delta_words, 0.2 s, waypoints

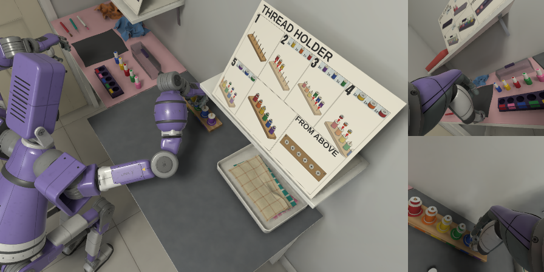R -33 976 834, 3 100 2, 87 -3 50, 13, tips 14 32 124, 21 59 125, 4 61 125, -13 55 122. L -597 879 1022, 16 94 30, -44 34 -83, 40, tips 15 -19 124, 21 -74 126, 4 -74 125, -13 -74 122. Base. Camera 1081, 0 83 56, 100 0 0

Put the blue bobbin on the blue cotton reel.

R right 18 away 5 cw 1 tipright 1 close 13t501507498i500496499m500498500r500501500 L right 0 close 1t500500500i500501500m500501500r500500500 B500500500
